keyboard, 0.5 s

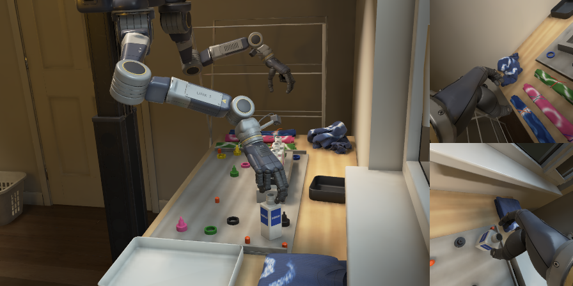R 121 535 1158, 0 100 0, 51 0 -86, 61, tips 15 8 125, 24 84 126, 6 85 125, -10 40 66, -21 39 60. L 258 445 2018, 0 100 0, -89 0 47, 60, tips 15 -9 124, 24 -84 125, 7 -84 125, -10 -40 66, -22 -39 60. Base. Camera 674, -2 32 95, 100 5 0

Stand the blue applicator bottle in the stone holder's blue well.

R> f30 x12 thumb 1 5 0 index 0 -8 0 middle 0 -8 0
